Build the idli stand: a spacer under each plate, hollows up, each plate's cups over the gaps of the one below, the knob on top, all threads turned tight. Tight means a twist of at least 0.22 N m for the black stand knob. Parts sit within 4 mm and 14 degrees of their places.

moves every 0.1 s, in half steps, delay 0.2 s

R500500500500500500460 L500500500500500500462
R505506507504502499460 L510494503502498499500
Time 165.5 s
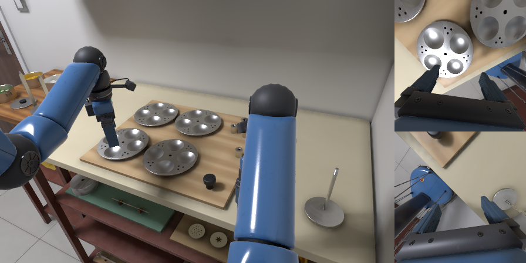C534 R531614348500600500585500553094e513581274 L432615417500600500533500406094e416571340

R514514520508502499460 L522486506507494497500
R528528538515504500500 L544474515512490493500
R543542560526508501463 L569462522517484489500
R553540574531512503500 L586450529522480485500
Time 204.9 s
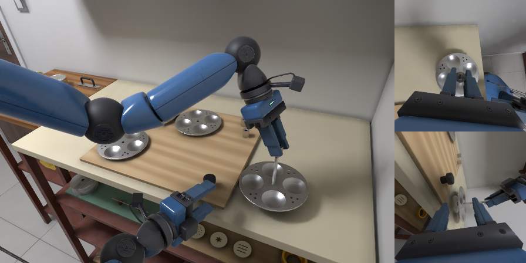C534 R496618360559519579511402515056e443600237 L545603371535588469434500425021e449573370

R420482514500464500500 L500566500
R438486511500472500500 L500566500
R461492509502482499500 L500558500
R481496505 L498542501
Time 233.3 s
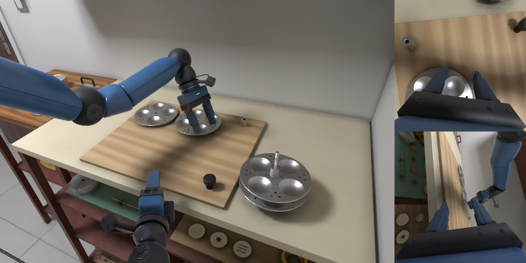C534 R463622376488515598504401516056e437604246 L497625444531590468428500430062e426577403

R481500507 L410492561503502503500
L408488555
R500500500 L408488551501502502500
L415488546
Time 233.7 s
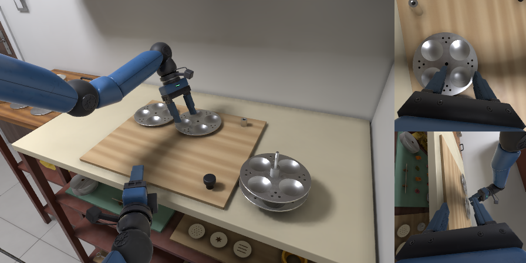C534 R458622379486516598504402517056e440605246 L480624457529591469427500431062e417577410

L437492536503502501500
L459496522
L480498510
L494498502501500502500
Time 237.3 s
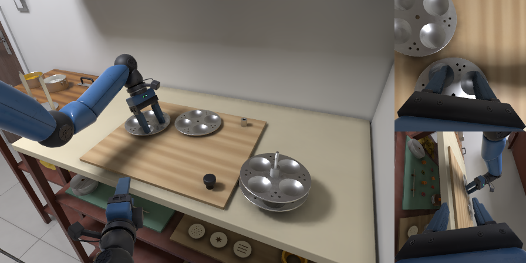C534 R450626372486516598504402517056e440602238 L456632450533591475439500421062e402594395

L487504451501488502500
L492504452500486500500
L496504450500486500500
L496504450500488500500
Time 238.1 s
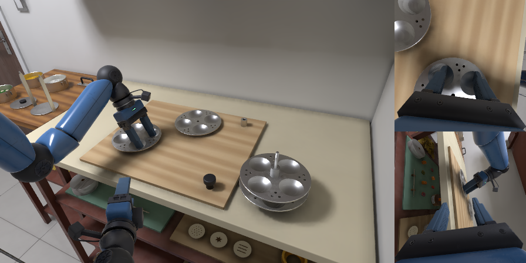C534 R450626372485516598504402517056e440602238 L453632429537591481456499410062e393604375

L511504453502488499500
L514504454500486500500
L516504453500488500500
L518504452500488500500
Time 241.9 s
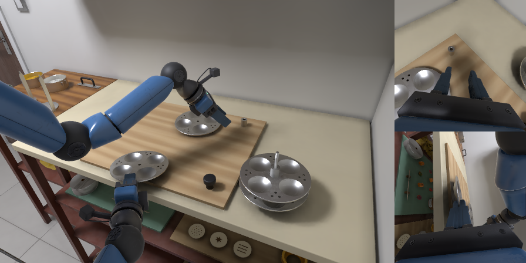C534 R450626384482516597504402517003e443606250 L525619443565574517526499404042e424589386

L532498526504492494500
L514500514
hold
hold
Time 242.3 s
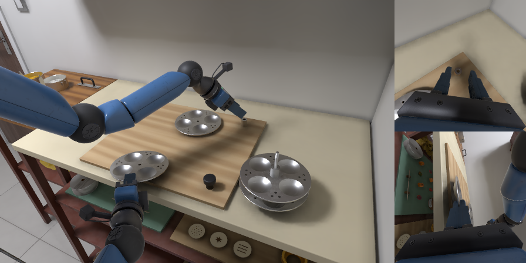C534 R450626384481516597504402517003e443606250 L534618450567571522532500405042e430583389

hold
hold
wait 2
R500484500506500498500 L507512502
R500468500510500498500 L514528503
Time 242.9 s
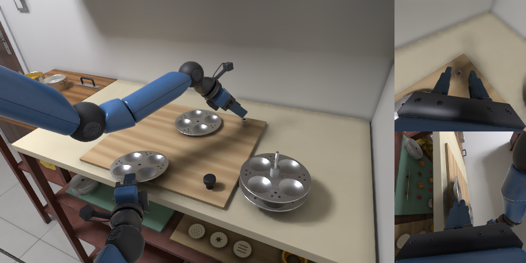C534 R450626384481516597504402517003e443606250 L534618450567571522532500405042e430583389

R500450500516498498500 L519542505
R500440500520498496500 L520548507
R500446500518500497500 L513538506
R500460500514500499500 L505526502
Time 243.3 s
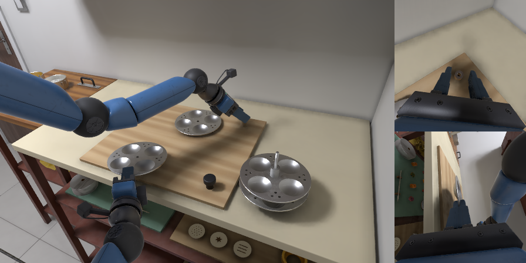C534 R450615384481505598501400505003e443605249 L538628451567571522532500405042e433579391

R497478499508500499500 L500514500
R497490499504500499500
R500498500
L500498500500500500460
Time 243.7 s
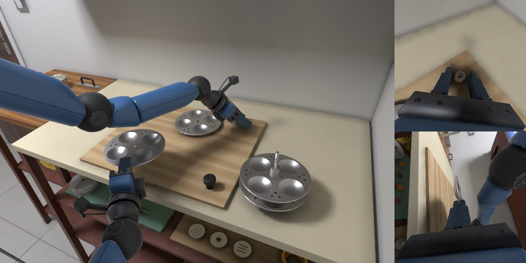C534 R450611384481500598500400500003e443605249 L538631451567571522532500405042e434578392

L500500500500500500460
L500500500500500500460
hold
L499498498500500500472
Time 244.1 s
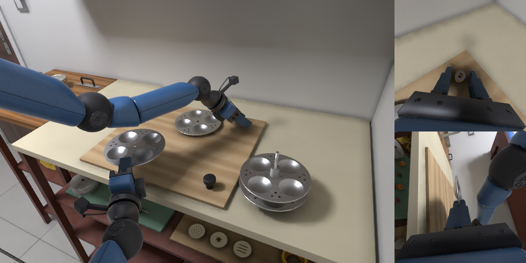C534 R450612384481500598500400500003e443605249 L538631451567571522532500405028e434578392

hold
hold
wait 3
R513492495502504499500 L498484501
R531484492502508499500 L497464497
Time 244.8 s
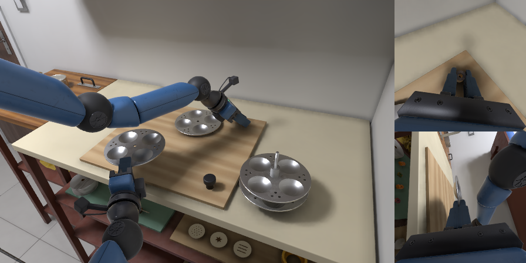C534 R450612384481500598500400500003e443605249 L538631451567571522532500405020e434578392

R555476487500514500500 L495440487500504500500
R576468481500520500500 L494422474500510500500
R590464478502524499500 L498416456501518502500
R596462477502526499500 L502416439499524503500
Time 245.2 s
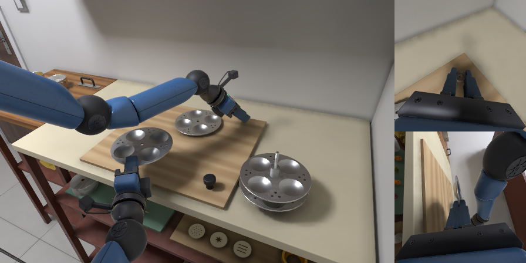C534 R461607381491501600500400500003e440605247 L537619449568571520529500404020e432581390

R600462476503528501500 L505416431499528503500
R602464475503528501500 L506418429499530503500
R604468474502530499500 L506418427498530501500
R604472474500530500500 L504422423498530501500
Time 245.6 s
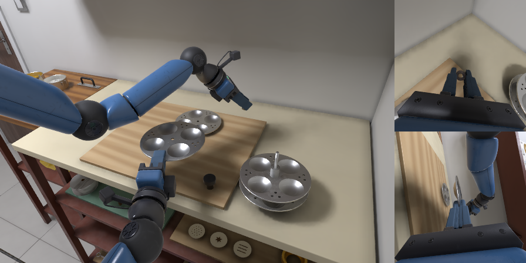C534 R483599375511500599500400500003e436605249 L537600435569572507509500400020e433581388

R606476474500530500500 L503430415500532500500
R607482471502532499500 L504442406500534500500
R607486471502534499500 L507462396500536500500
R605490472502532499500 L507480392500538500500
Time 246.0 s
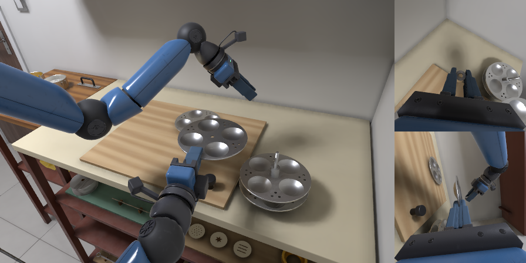C534 R503595370530500595500400500003e435605254 L538587419569572493489500401020e436580386

R600494476502530499500 L506498388498536501500
R587502481500528500500 L505510391497534499500
R555512493 L502516396499532498500
R523520504499506498500 L502514407499530498500
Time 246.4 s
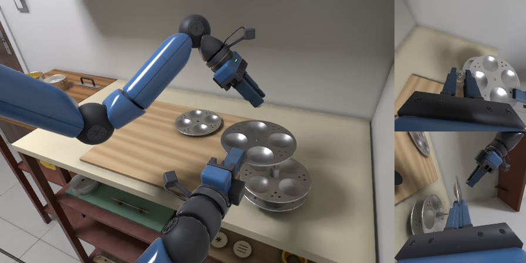C534 R527594363553500584500400500003e438607260 L539584393564572473460500408020e438582379

R507514506 L500510429499522498500
L500506455497514499500
R498500501 L500502478
L500500494500502500500
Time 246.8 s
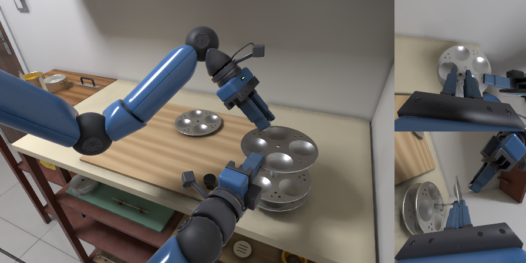C534 R531597364556500583500400500003e440607261 L539587377559571462445500416020e438583374

hold
R500498500502500499500
hold
hold
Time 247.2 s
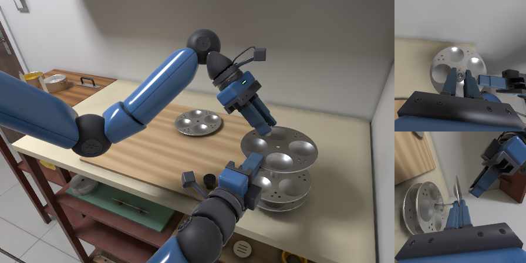C534 R531597364556500583500400500003e440607261 L539587376559571461445500417020e438583374

hold
hold
R498498501
R496496501
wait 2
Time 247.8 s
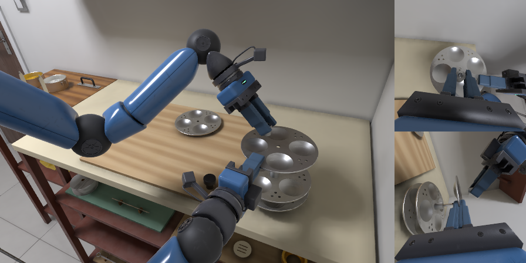C534 R531597364556500583500400500003e440607261 L539587376559571461445500417020e438583374

hold
R499506498
R499514498
R499518498
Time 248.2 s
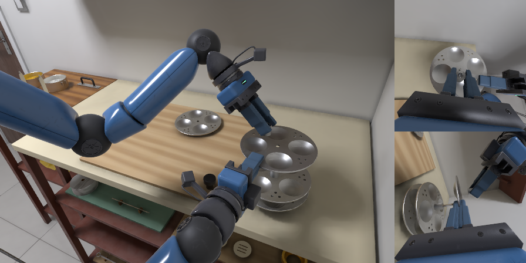C534 R530598364556500583500400500003e440607261 L539587376559571461445500417020e438583374

R499516498
R498520501
R498524501
R498536501
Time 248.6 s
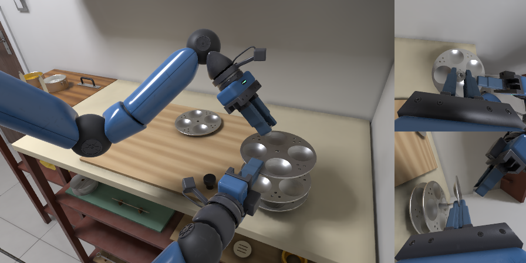C534 R530602364556499583500400499003e439607260 L539587376559571461445500417020e438583374

R498544501
R498538501
R500522500500500500514
R499508498
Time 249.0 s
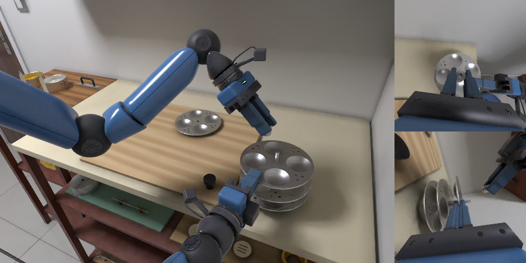C534 R530610364556499583500400499003e439607260 L539587376559571461445500417020e438583374

hold
hold
hold
hold
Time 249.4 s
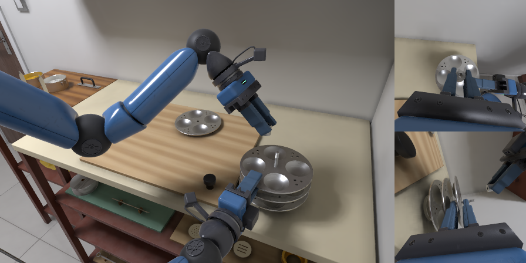C534 R530611363556499583500400499017e439607260 L538587376559571461445500417020e438583374

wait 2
R491500488 L510510492
R481500473 L520522486500502500500
R467496453500498500500 L527534481
R452494444498496501539 L529538480
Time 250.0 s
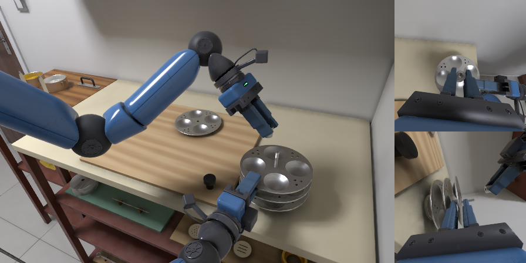C534 R528612361556500583500400500017e437606258 L541590374558571461444500417020e439583373

R425492463496490501500 L518536485
R401492489493482503500 L506528493
R391492508491478504500 L500524500
R390492515491476506500 L501522502
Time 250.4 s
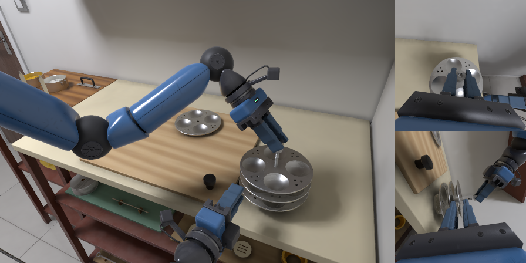C534 R510610353548504588502400504022e426602247 L545598371558571461444500417020e439583371

R388492516491476504500 L500534500
R388492516491476504500 L500546500
R394492516491476504500 L499538498
R403494514491478504500 L500524500500500500517
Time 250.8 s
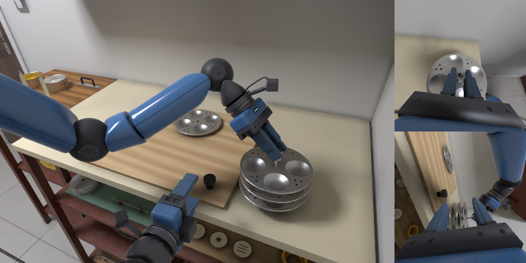C534 R485609357531512594504401512056e426598234 L545606371558571460444500417020e437585371

R425496512493484503500 L498510501
R452496508496490500500
R475498503497494499500
hold
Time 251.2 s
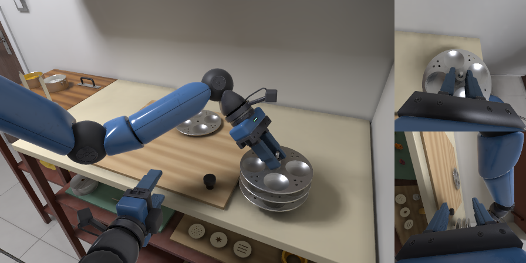C534 R472608359521517596503402517056e433597227 L545608371558571460444500417037e437586371

hold
hold
hold
hold
hold
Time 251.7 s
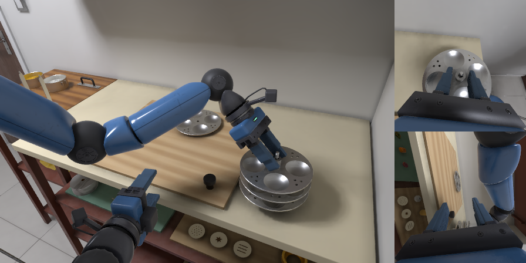C534 R471608359521518596503402517056e433597227 L545608371558571460444500417037e437586371

hold
R500500500
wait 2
R500500500 L493492505
L485484510
L471472518
L462460523
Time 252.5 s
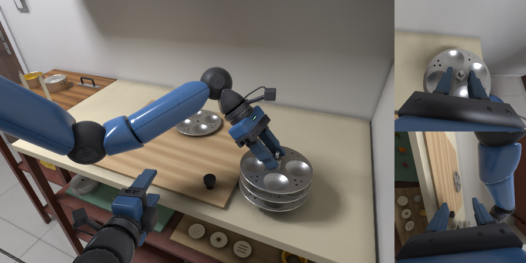C534 R471608359521518596503402517056e433597227 L543607373558571461444500417037e436586371

L468448521
L478444515
R500500500 L490454506
L496470501
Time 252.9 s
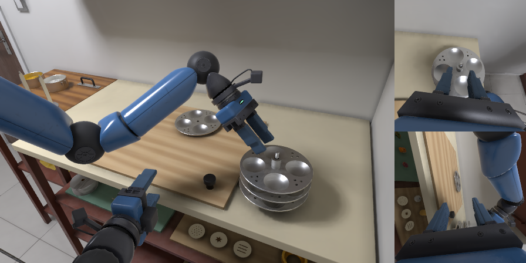C534 R471608359521518596503402517056e433597227 L537596377558571461444500417037e434587373

L500486500
hold
hold
hold
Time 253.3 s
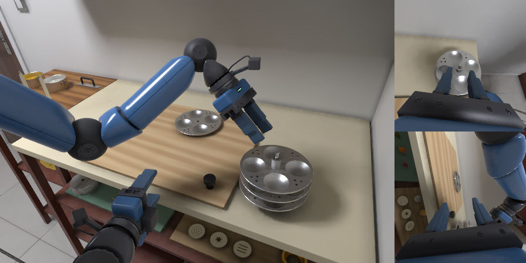C534 R471608359521518596503402517056e433597227 L536592377558571460444500417037e435586374

hold
B499502495
B498508481
B498516463
B498523449
R495500504500500500500 B497526443
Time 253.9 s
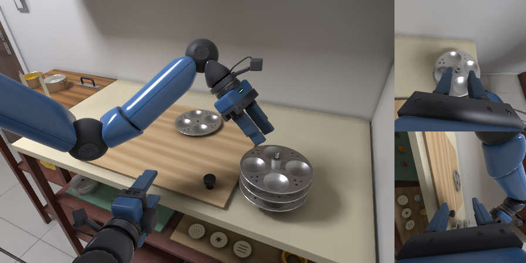C534 R473608357526517595504402517056e427597227 L539592371556571457439500421037e437586374

R497500503 L497498503 B496526444
B497522452
B498515466
B500506484
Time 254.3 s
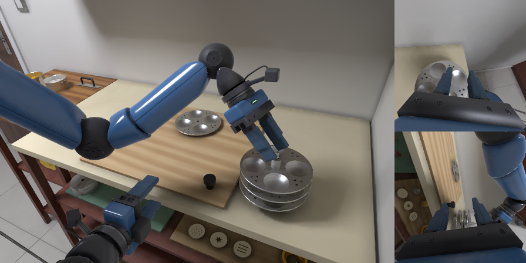C534 R473608353540518590507402516056e407597232 L540592357549571449428500431037e441586375

hold
hold
hold
hold
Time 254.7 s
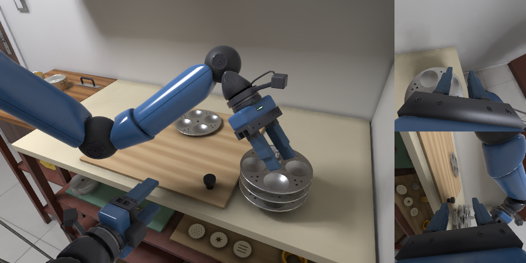C534 R474608351544518588508402516056e404597233 L541592352547571447425500434037e443586374

hold
hold
hold
hold
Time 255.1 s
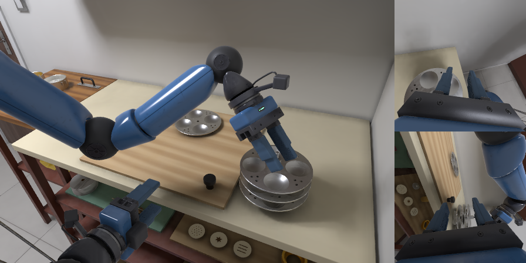C534 R474608351544517588507402516056e404597233 L541592352547571447425500434037e443586374

R495506510500496500500 L496504512501500502525
R486516525500490500500 L488508530503498501500
R477530546500480500500 L478516554503496503500
R468540562500472500500 L471522574505494507500
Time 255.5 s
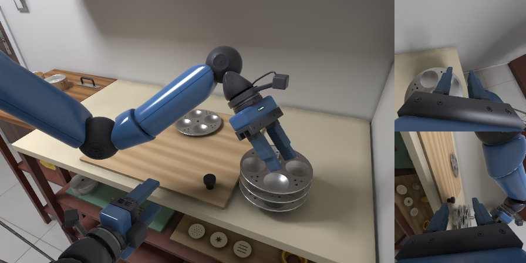C534 R473610354541517590507402516056e406598234 L540593355546572448425500433041e442586376

R466542567500470500500 L468526588507494508500
R467540564500472500500 L467528590507494506500
R474530549500478500500 L465530591507494506500
R481520529500484500500 L463528592507494508500
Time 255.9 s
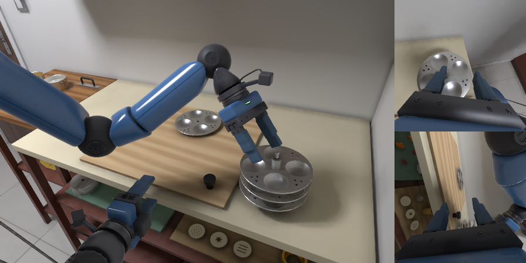C534 R467618366524517596504402517056e412602243 L534598371545576453428500431062e437589382

R490510513 L463528592507494508500
L465528591507494508500
L466528593507494508500
L464528594507492508500
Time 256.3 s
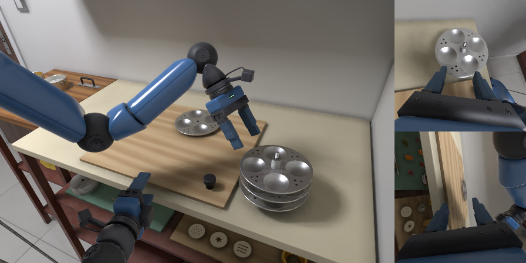C534 R464622372514517597502401517056e414604246 L526605394543581460432500427062e434590389

L463528592507492508500
L463528592507494508500
L464528594508494510500
L464528594508494510500
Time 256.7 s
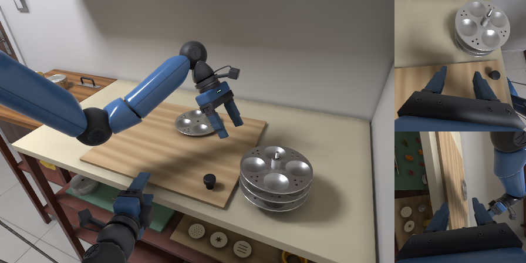C534 R464622372514517597502402517056e414604246 L518611415540585466436500424062e431589396

L466528593507494508500
L465528591506492509500
L465526587506492509500
L469522579507494506500
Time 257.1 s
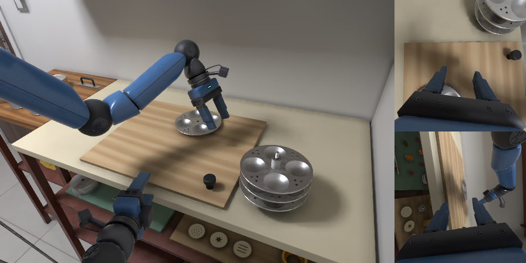C534 R464622372515517597502402517056e414604246 L512617433536589471439500421062e430586404

L476516559504496505500
L484510536503498503500
L493506516
L500500504
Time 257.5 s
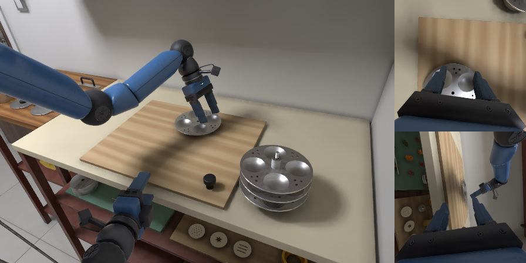C534 R464622372515517597502402517056e414604246 L506622449533591476442500419062e429583409

hold
hold
hold
hold
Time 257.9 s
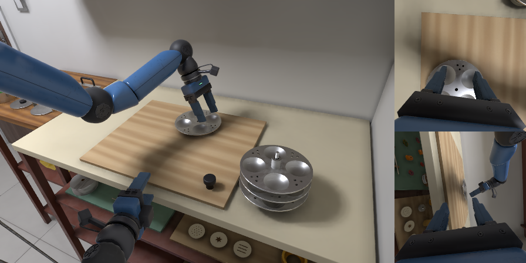C534 R464622372515517597502402517056e414604246 L506622450533591476442500419062e429583410

hold
hold
hold
L498500501
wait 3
L500508500
L498520501
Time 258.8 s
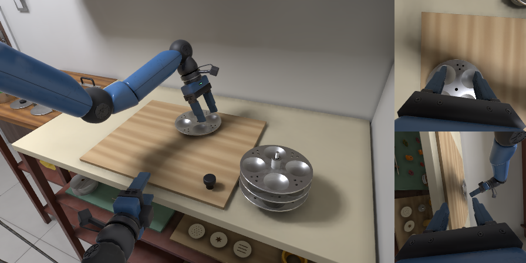C534 R464622372515517597502402517056e414604246 L506622450533591476442500419062e429583410

L498534501
L499542503
L500536500501498502500
L500522500
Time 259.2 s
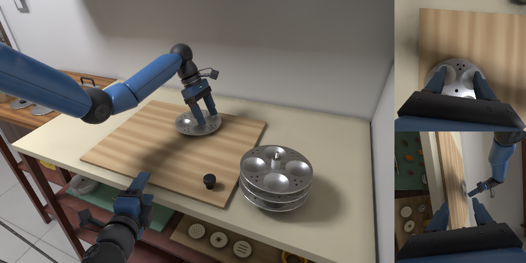C534 R464622372515517597502402517056e414604246 L505628450533591476442500419062e428584409

L499510498500500500500
hold
L500502500
hold
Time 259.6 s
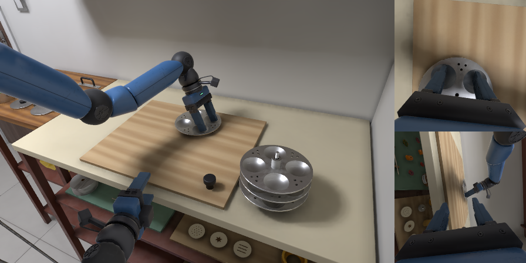C534 R464622372515517597502401517056e414604246 L505632450533592477442500418062e428584409

R498500501 L499502498
R492502497 L493502488500496500500
R482506492 L486502475500494500500
R469512486 L481502467500490500500
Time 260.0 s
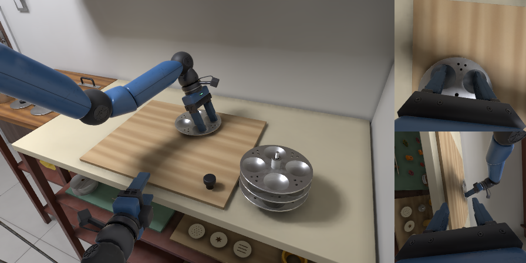C534 R463622372515517597502402517056e414603246 L505632449533591477443500418062e427585408

R463514482 L476502460500488500500
R468512485 L474504456498488501500
R477510490 L475504458498490501500
R488506496 L477506457500490500500
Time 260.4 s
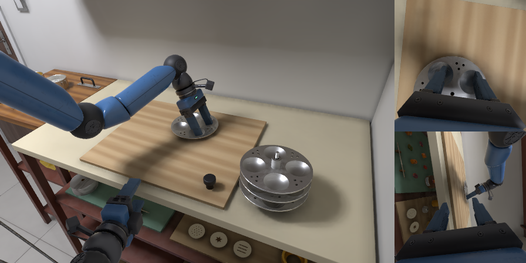C534 R456625368515517597502402517056e414602240 L500631442535591480450500413062e421592401

L478506459500488500500
L476506460501488502500
L476506460501488502500
L477506457500488500500
